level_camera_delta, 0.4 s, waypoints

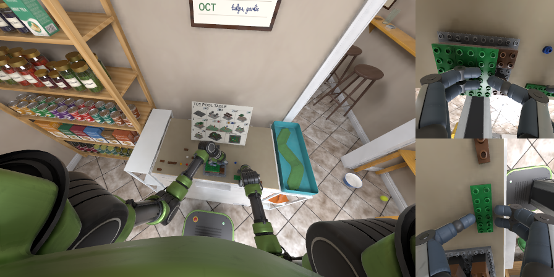R 223 922 276, 0 100 0, -16 0 -99, 29, tips 0 -24 129, 12 23 131, -12 23 131. L 65 881 358, 0 100 0, 99 0 -11, 10, tips 0 13 127, 12 -14 129, -12 -14 129. Base. Camera 946, 0 84 54, 100 0 0

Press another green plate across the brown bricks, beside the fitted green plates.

R500506500500500500485t500508500i500492500m500492500 L500474498500499500512t500507504i500496502m500495502 B500500500
